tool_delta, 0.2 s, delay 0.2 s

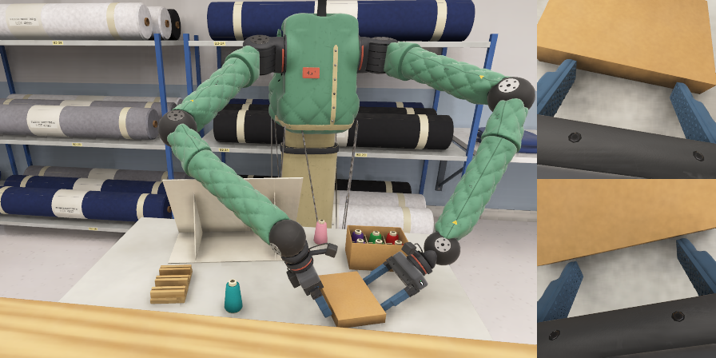R 136 628 780, 43 90 8, 17 0 -98, 96. L 292 632 809, -81 57 -14, -18 -1 98, 97. Base. Camera 653, 0 36 93, 100 0 0

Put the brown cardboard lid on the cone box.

R506500505500500500500 L503501508500500500500 B500500500
